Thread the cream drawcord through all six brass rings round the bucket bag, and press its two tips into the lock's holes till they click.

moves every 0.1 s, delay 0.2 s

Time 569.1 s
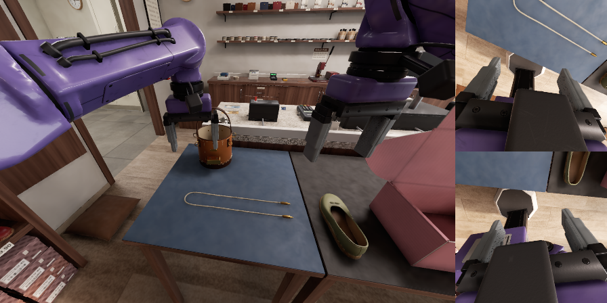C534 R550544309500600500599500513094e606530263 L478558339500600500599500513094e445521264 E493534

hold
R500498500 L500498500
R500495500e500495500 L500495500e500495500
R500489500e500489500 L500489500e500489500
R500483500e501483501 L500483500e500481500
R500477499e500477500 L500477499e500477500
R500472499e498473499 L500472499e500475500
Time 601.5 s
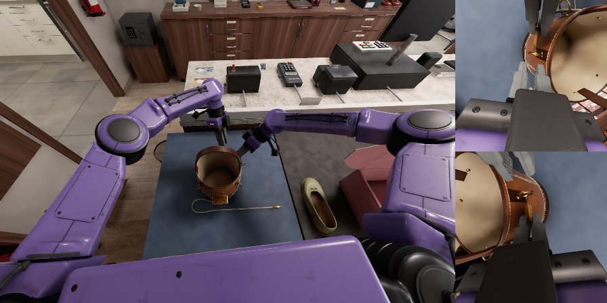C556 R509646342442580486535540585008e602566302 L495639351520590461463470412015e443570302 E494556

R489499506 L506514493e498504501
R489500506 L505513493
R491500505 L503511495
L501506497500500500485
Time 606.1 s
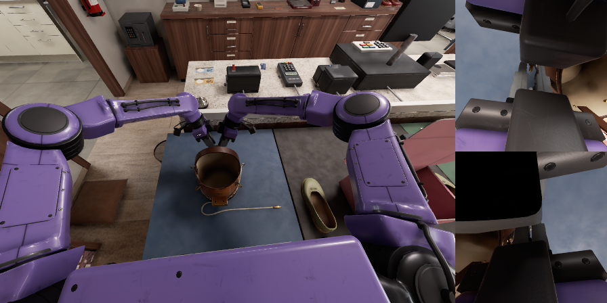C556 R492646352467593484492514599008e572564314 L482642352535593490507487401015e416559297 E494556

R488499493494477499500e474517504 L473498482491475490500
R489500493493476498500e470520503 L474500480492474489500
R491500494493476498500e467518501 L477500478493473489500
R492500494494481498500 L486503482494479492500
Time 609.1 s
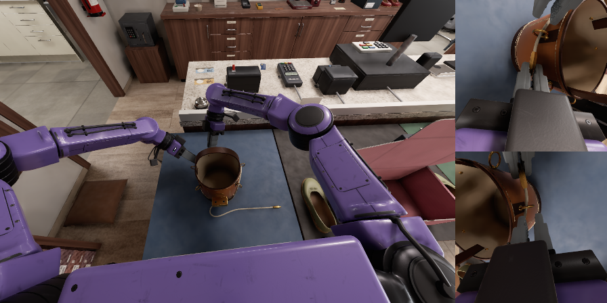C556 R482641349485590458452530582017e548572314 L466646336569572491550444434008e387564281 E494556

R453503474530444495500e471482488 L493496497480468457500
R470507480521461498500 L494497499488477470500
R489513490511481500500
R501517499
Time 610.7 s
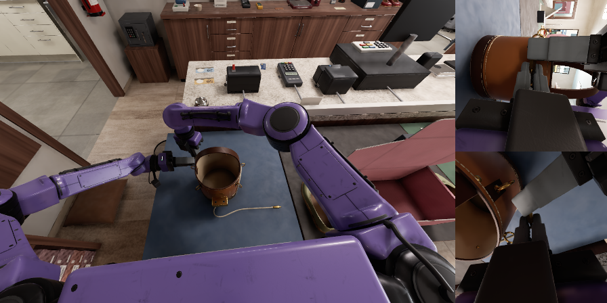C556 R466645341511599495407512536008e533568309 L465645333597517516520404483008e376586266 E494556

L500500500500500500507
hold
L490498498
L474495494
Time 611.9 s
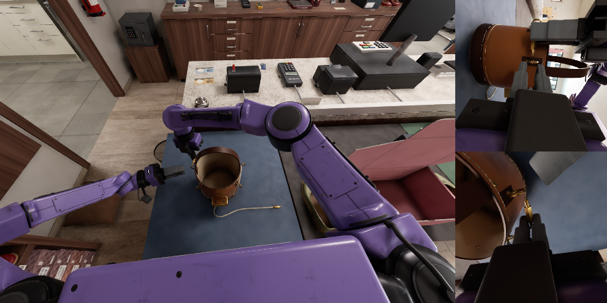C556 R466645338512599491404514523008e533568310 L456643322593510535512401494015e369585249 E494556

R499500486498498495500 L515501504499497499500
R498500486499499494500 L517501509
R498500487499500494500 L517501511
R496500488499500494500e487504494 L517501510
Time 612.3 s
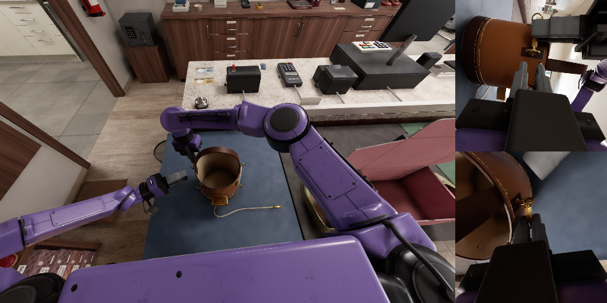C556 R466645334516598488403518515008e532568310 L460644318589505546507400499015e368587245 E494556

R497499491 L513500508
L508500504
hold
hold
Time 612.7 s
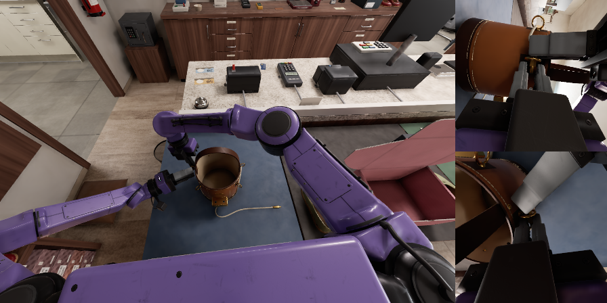C556 R465646329523596487404525514008e528569307 L466645321589506546507400499015e370590249 E494556

hold
L500500500500500500485
hold
hold
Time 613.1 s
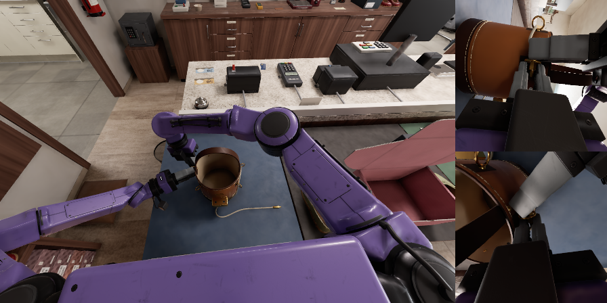C556 R465646329524596487404525514008e527569307 L466645322589506546507400499014e370590250 E494556

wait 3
R500500499500500500510
R500500499500500500506
hold
L500499500
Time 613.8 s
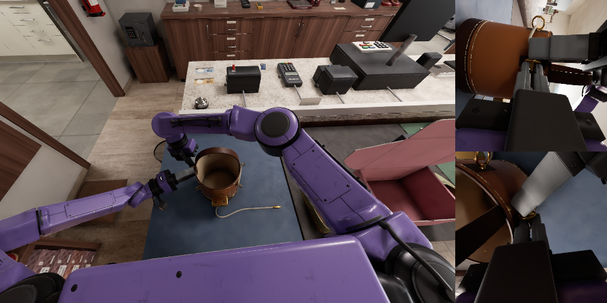C556 R465646329524596487404525514013e527569307 L466645322589506546507400499009e370590250 E494556

L500499498
R501500501 L498499489
R501500502 L497500479
R500497503 L496500472
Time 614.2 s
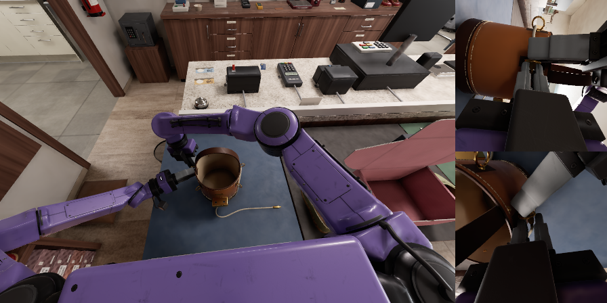C556 R465646329524596487404525514014e527569307 L466645321589506546507400499008e370590250 E494556

R499493503 L497500472500499500500
R496484503 L498500480501496501500
R494479501500498500503 L498500489501493502500
R489483489500494501500 L498500495500490502500
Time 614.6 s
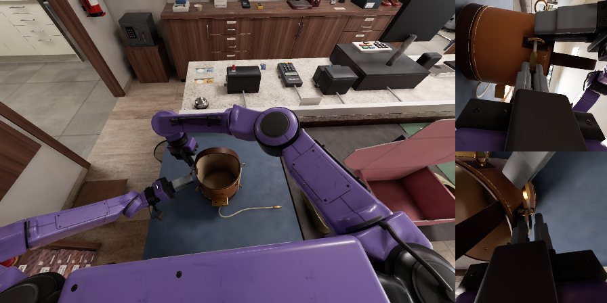C556 R465644330524596487404525514014e527569307 L465645312588506547507400499008e368588244 E494556

R487492476499489503505 L497500497500489502500
R487499465498485504500e503496501 L497500496500489503500
R491502464497485504500e506500503 L498500495500490503500
R496507474498489503500e505503503 L499501496500493502500
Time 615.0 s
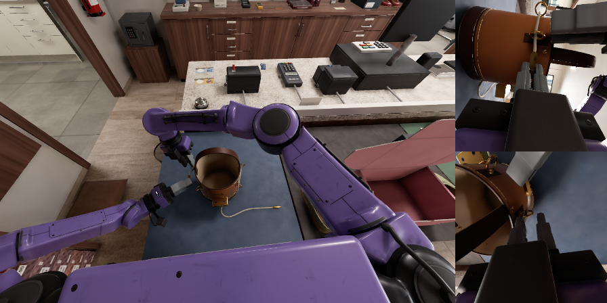C556 R461639325523597489403524506021e526566306 L464645310582508557510400500008e367588239 E494556

R501513487
R504518496
R504518499
R503512499
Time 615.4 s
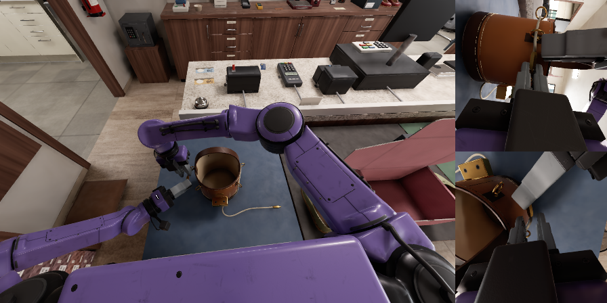C556 R460642317521597489402520494021e527566307 L463645309577510563512401500008e367588237 E494556

hold
hold
hold
R500500500500500500480
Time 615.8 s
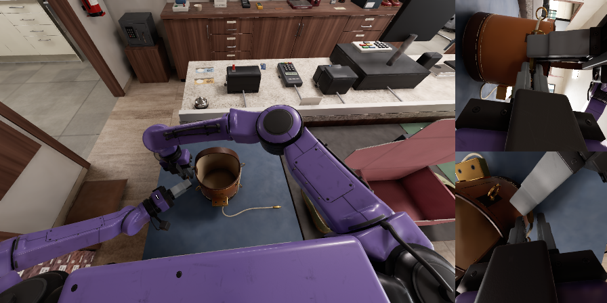C556 R461646317521597489402520494021e528568308 L464645309577510563512401501008e367588237 E494556

hold
hold
hold
hold
hold
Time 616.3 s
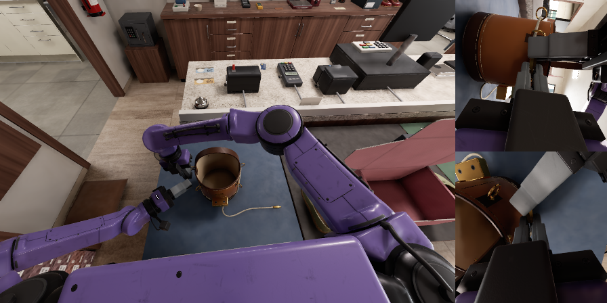C556 R461646317521597489402521494008e528568308 L464645309577510563512401501008e367588237 E494556

L500500500500500500510
L500500500500500500507
hold
hold
L497499497
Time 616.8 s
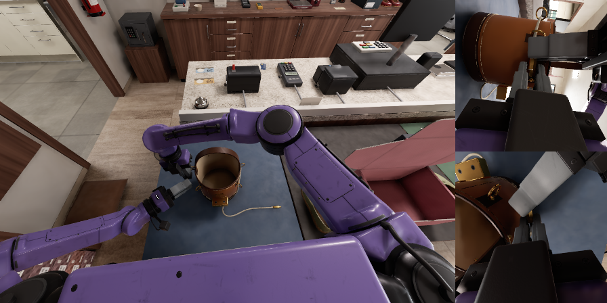C556 R461646317521597489402520494008e528568307 L463645309577510563512401501015e367588237 E494556

L484497486500499500500
R501500499500497500500 L476495475500498499500
R504499495500486499500 L487496472499496496500
R507498491500473498500 L507499476499496493500
R508498490501464498500e504500502 L524501483500495492500
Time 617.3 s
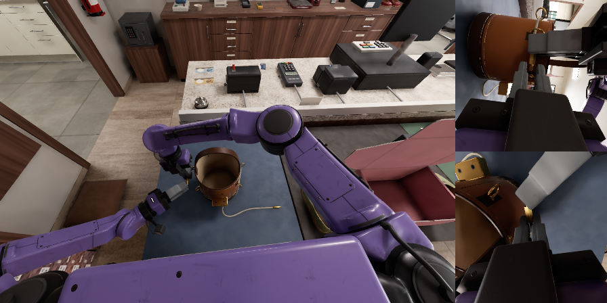C557 R461646317521597489402520493008e528568307 L459644305576510564512401501015e366584231 E494556

R508500491501462498500 L530502488502495492500
R506500492501462498500 L532501491503495493500
R506500491501465498500 L529501493504496493500e509531518
R506499490502476497500 L522501498
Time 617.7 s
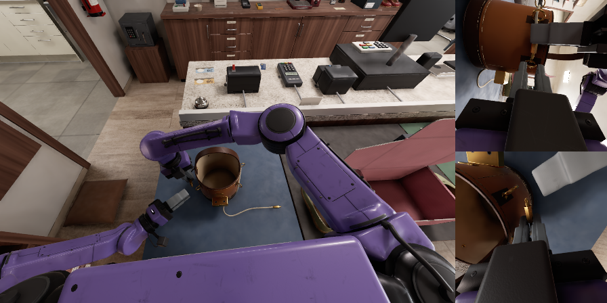C556 R463646314525597499412523458008e529568308 L464644298573503568504400501015e367587233 E494556

R508500489503489497500 L514500504
R510500489503497496500 L509499509
R510500489503500496500 L508499510
R509499490 L507499510
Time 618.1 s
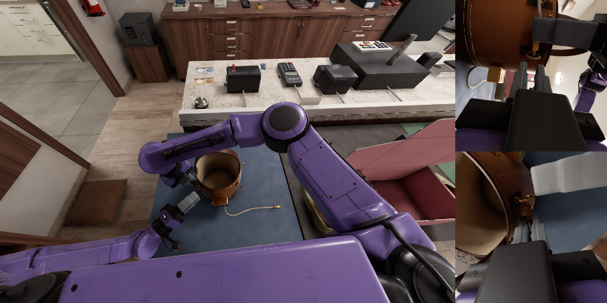C556 R465645311527596510431526433008e530567309 L472644298570496571497400498015e369596238 E494556

R507500491 L507499508
L504500505
L502500502500500500485
L501500501
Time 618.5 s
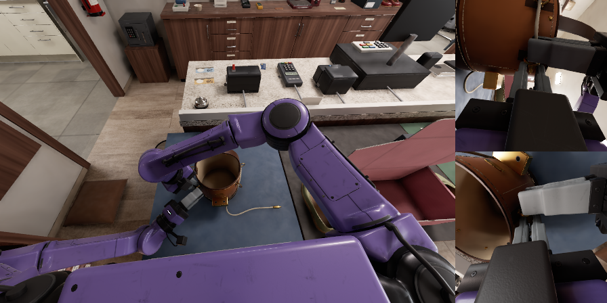C556 R469645307530595512432531434008e530564308 L475644301571496571497400498015e370598241 E494556

hold
hold
hold
hold
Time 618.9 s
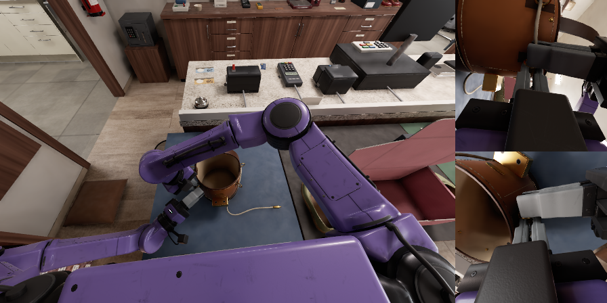C556 R469646306530594512432531434008e530564308 L475644302571496571497400498009e371598241 E494556

R500500499500500500510
R500500499500500500506
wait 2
L502500498
R500500501 L508500492
R499499501 L515500485
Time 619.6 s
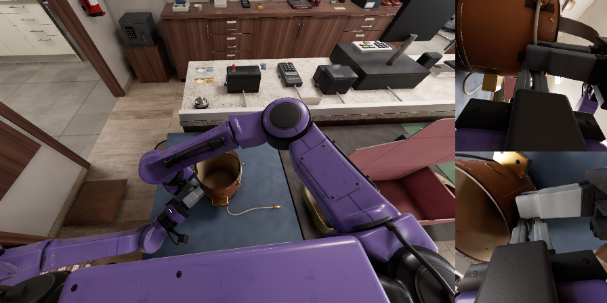C556 R469646306531594513432531434014e530564308 L476644302571496571497400498008e371598242 E494556

R498497501e499502500 L519500480
R496492500e500501500 L518501480502500502500
R494484499e498494498 L509505483508503508500
R493477496500502500500e496487496 L499508487515506515500
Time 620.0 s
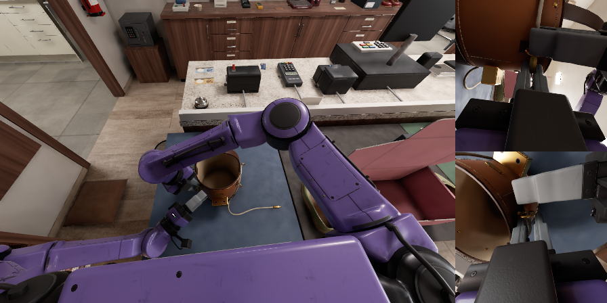C556 R469645306531594512432531434014e530564308 L480644297570496571497400498008e372601242 E494556

R495477490499510499500 L492509490520508520500
R499482484497518499504 L491508491522508521500
R504487480495524500500 L493505493523508520500
R509490478493525501500 L495503493523508519500
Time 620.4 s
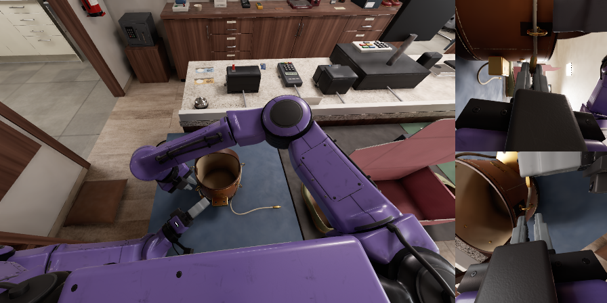C556 R466639305531594511430531436014e529561307 L481646292575497567511402483008e372601242 E494556

R515494477492524502500 L498499494524508519500
R517498478492522503500e523497509 L500497494523507517500
R515509483494515502500e520505509 L501497496516505511500
R512518490e511511507
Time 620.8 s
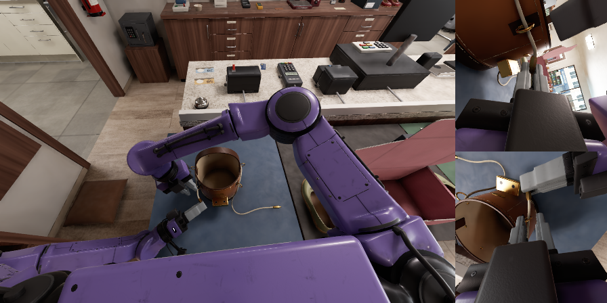C556 R469635298531595495414526457018e531556307 L479648290581498558531416455008e370597241 E494556

R509525495e505514505
R507525496
R505517497
R503508499500500500482
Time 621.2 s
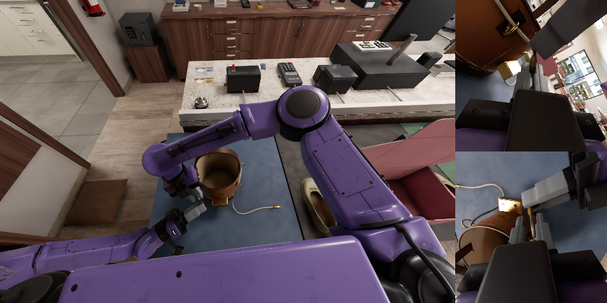C556 R474641293528595487408523467018e536560310 L479647289584498554536427442008e369596240 E494556

hold
hold
R500500500
hold
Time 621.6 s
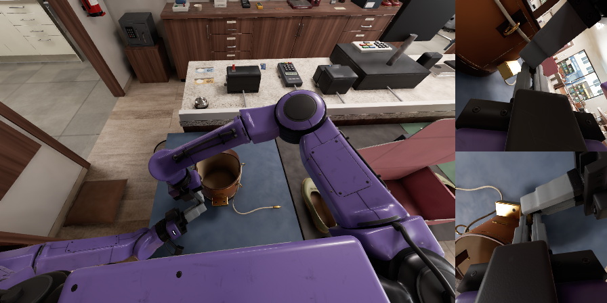C556 R475644293528595486408523467009e536561310 L479647289584498554536427442008e369596240 E494556

hold
L500500500500500500510
L500500500500500500507
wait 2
L497500498
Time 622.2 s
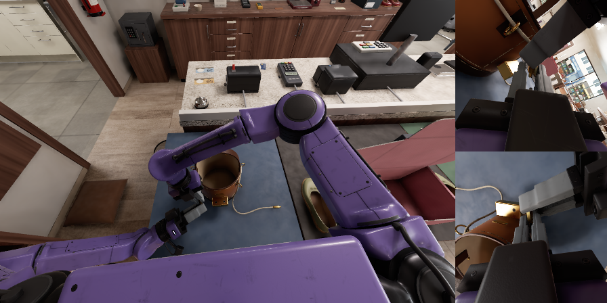C556 R475644293528595486408523467008e537561310 L479647289584498554536427442015e369596240 E494556

L488500491
R501500500502500501500 L479499486497499498506
R505500499506502502500 L481498486485498490500
R510500497513504503500 L488496490472498481507
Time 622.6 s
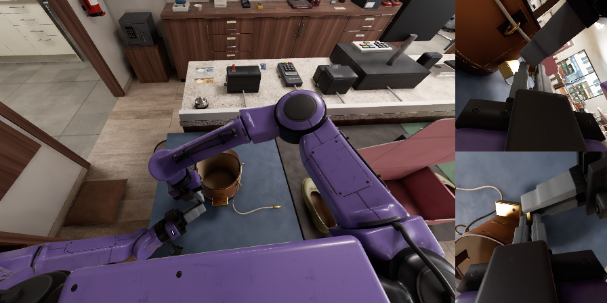C556 R475644292528595486408523467008e537561310 L477647288584498554536427442015e369595239 E494556

R517501496521507506500 L495494493464498475500
R522501495527509509500e509467493 L495493496462497472506
R525502496530510511500e506465490 L494493498461497471500
R524503498531511513500e498466486 L493493499461496471506
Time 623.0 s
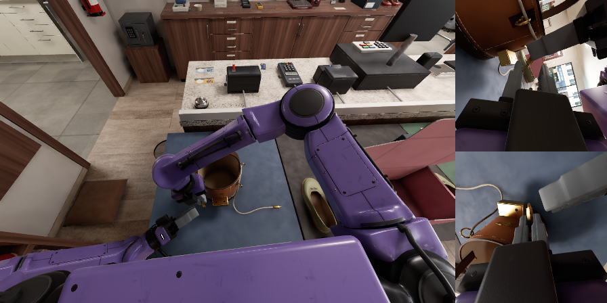C556 R478644292525597498406523474008e539556310 L472646284582499557522409465028e367590234 E494556

R520506506530510514500e489470483 L492493501462496470500
R515509512528510515500e483477483 L491494502465496472540
R509509515523508514500e480486485 L493496502477498481540
R505507513518506511500e481492488 L497498501489499491524
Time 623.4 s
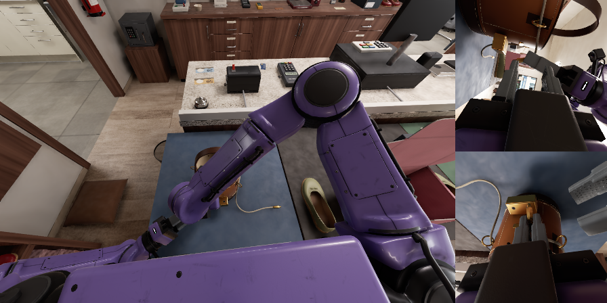C556 R486646292512594532401514494008e539544306 L470643283579498561488401512040e367588232 E494556

R502504508
R501501504505502503500
L500500500500500500500
hold
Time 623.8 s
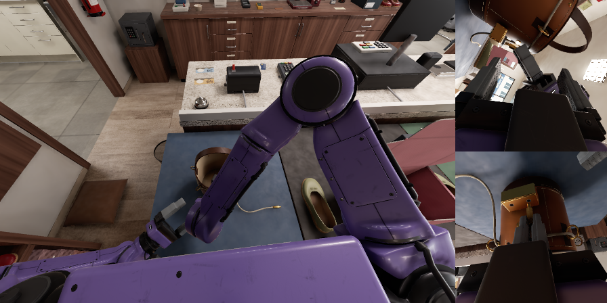C556 R488648296503585553400501504008e533540301 L468642284577498563472409531094e366587231 E494556

hold
R500502499
R500504499500500499500
R500506499
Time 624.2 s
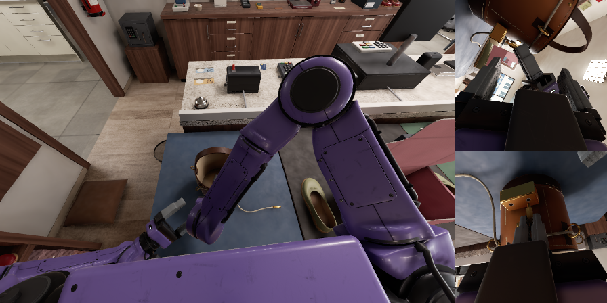C556 R488648297502584554400500505008e532540301 L468642284577498563471409531094e366587230 E494556

R501505500
R501504500
R501504500
R501506500e501507505
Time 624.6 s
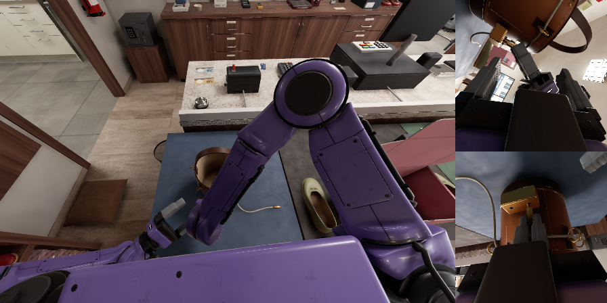C556 R488650296503584554400500505008e531541301 L468642284577498563472409531094e367587230 E494556

R501509500e502512508
R501511500e503516510
R501512500499500500500e502516509
R501511500e502513507
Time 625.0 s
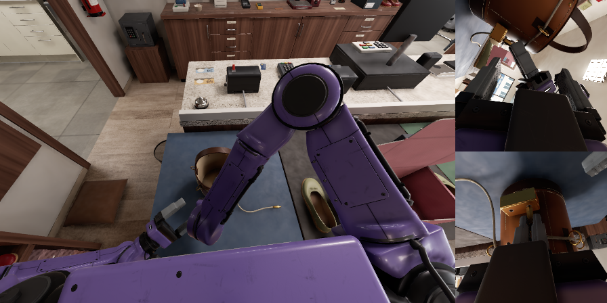C556 R488652296503584555400500504008e531543302 L468642284577498563472409531094e367587231 E494556

hold
R501502500
R501499501
R501498501
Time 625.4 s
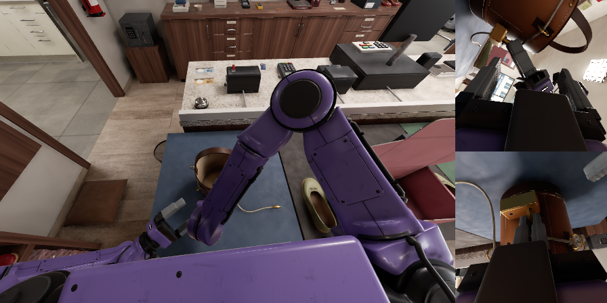C556 R488653297502584555400500504008e531546304 L468642284577498563472409531094e366587231 E494556

R501498500
hold
hold
hold
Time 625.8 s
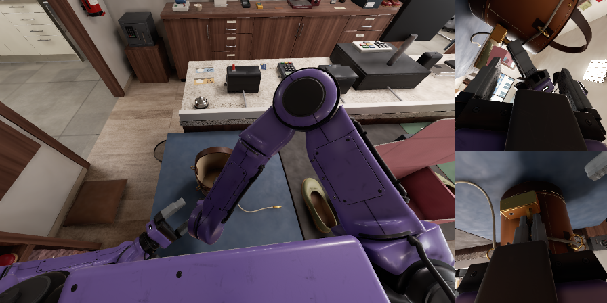C556 R488653296503584554400500504008e532546304 L468642284577498563472409531094e366587230 E494556

hold
hold
R500498499 L501500500
hold
R500498499
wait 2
R500500499500500500510
hold
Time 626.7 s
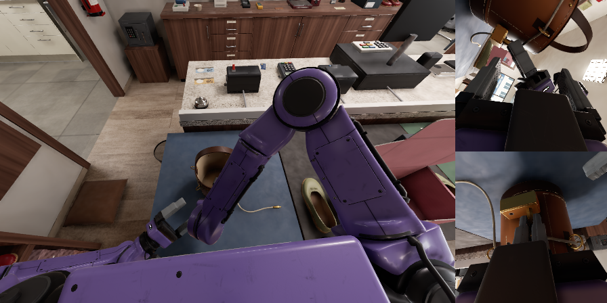C556 R488652296503584554400500504008e532546303 L468642284577498563472409531094e366587230 E494556

R500498497
R500495495499500500500
R501493490493502502500
R502493485486505504504
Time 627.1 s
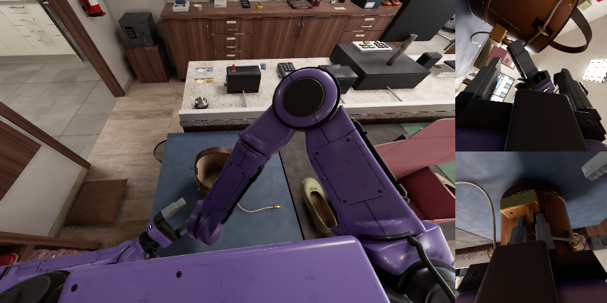C556 R488652296503584554400500504018e532546304 L468642284577498563472409531094e366587231 E494556

R509494478475509505500e548507519
R518496476468513506503e566514523
R530501483468519507500e576518520
R542507494474525506508e577517512
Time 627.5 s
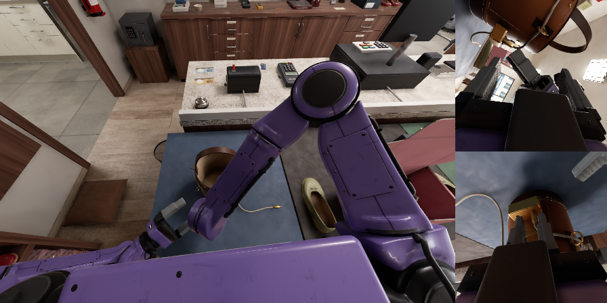C556 R490650290502593536401498512025e540545306 L468642284577498563471409531094e367587231 E494556

R552513505483532505500e570512502
R557515512491537502507e566507496
R559513517496540500500e561502489
R560509521498542499500e560499482
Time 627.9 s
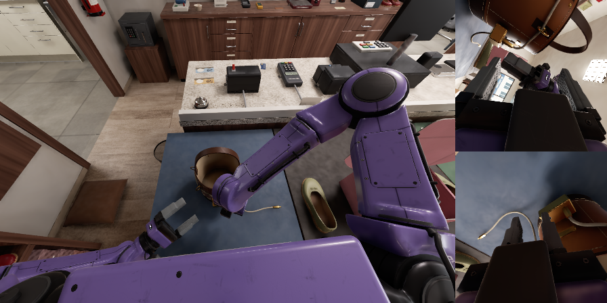C556 R505652288501600507410497543040e566551311 L468642284577498563472409531094e366587230 E494556

R561507523499542499500e560498476
R561508521500542498500e559500473
R562513515500542498500e555505470
R560517508500541497500e549509470
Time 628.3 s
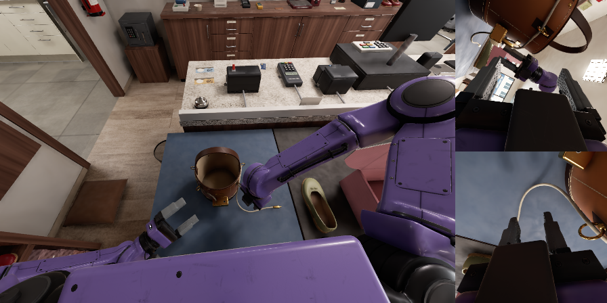C556 R526656296503600503442499581040e588551306 L468642284577498563472409531094e366587230 E494556

R551518501500535497500e538511474
R538516498500527497500
R522510498501516498500
R510505499
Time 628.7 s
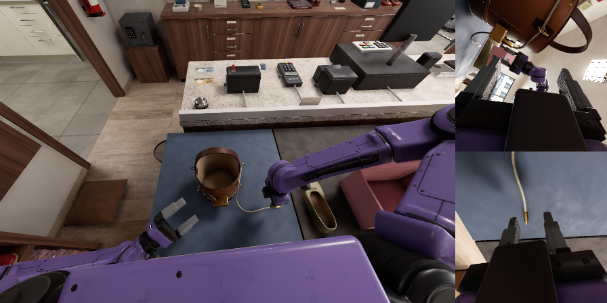C556 R545661298506600500485501599040e607554295 L468642284577498563472409531094e366587231 E494556

hold
hold
hold
hold
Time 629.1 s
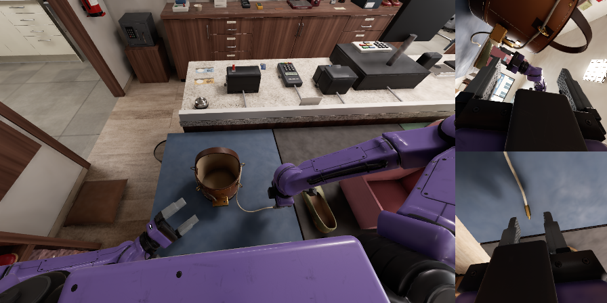C556 R549663298507600500495500600040e611556292 L468642284577498563472409531094e366587231 E494556

hold
R500500501
R501501502
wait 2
R500500500
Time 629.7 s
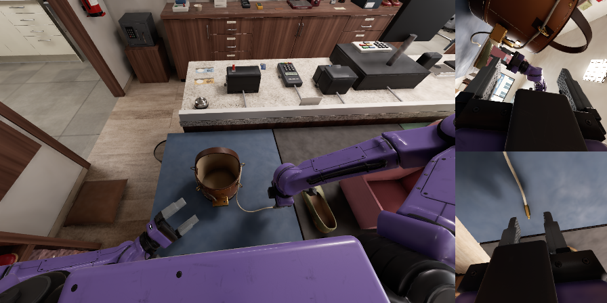C556 R549664298507600501495500600040e610556292 L468642284577498563472409531094e366587231 E494556

hold
hold
R499512497500500500491
R499525494500501500483
R500534492
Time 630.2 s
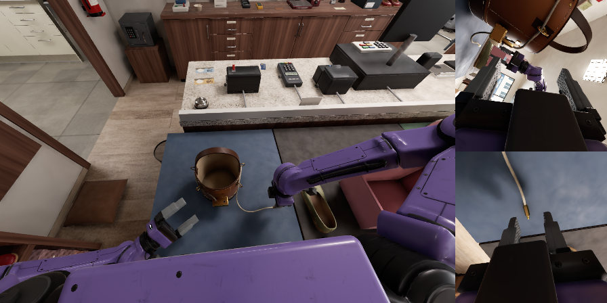C556 R549664298507600501495500600040e610556292 L468642284577498563472409531094e366587231 E494556

R500533493500501500497e492523513
R500526495
R500519497
R500511499
